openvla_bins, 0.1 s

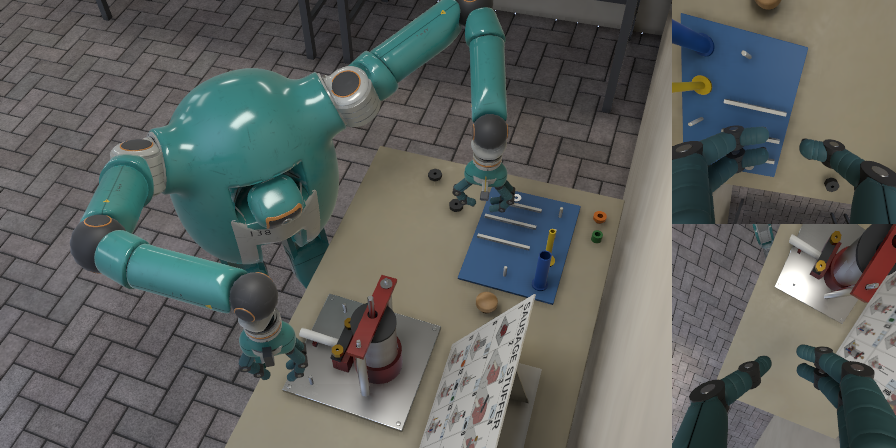R -101 254 1314, 9 62 78, 99 -16 1, 27, tips 0 -22 145, 12 22 147, -12 21 147. L 332 -40 1726, 8 63 78, -97 -11 20, 29, tips 0 24 129, 12 -22 130, -12 -22 130. Base. Camera 1463, -10 -63 -77

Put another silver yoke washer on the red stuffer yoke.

128 128 128 128 128 128 55 128 128 128 128 128 128 128 128 128 140 123 142 126 126 127 58 128 128 128 128 128 128 128 128 128 128 128 128
